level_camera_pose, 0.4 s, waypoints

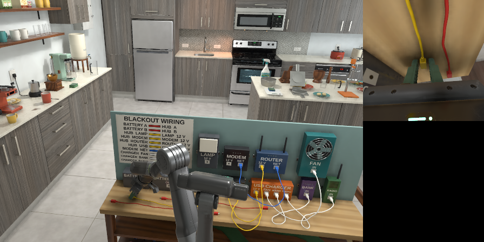R -250 968 1202, -47 87 17, -34 0 -94, 22. Base. Camera 983, 1 40 92, 100 -2 0
R438742551453587517466500406022 B500500500

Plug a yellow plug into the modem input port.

R438741551453587517466500406000
